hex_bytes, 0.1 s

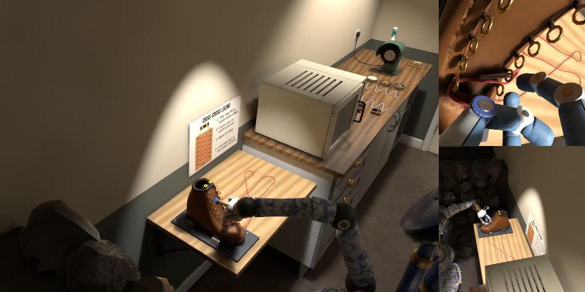R 99 1098 1200, -17 71 69, 74 -37 57, 21, tips 0 28 101, 12 7 147, -12 7 147. Base. Camera 2038, 3 54 84, 100 -5 0

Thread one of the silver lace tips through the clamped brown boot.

8007EB8028077DE7E0DA180080180F800800800800800800800800800
